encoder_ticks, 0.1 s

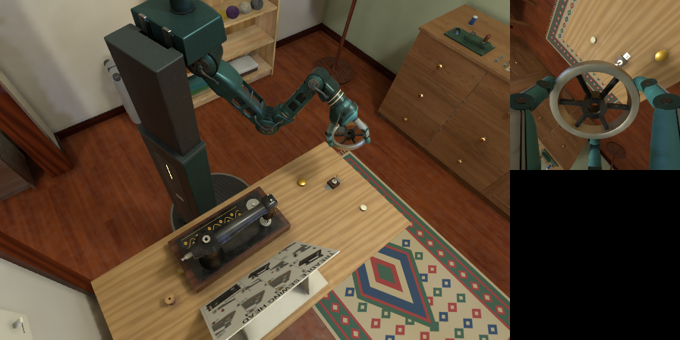R joints 59 34 120 -24 -92 -155, 298 -469 299, 19 -40 -90, 11 92 -38, 128, tips 0 -72 154, 62 36 154, -63 36 153. Torso joints 624. Base. Camera -471 -626 1113, 44 33 -84, 63 -77 3
2715,2435,3410,1780,997,286,128,0,-72,154,62,36,154,-63,36,153,624,0,0,2048

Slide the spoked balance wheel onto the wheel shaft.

2695,2438,3403,1760,998,291,113,-1,-28,152,3,3,142,-3,-3,140,625,-37,2,1973
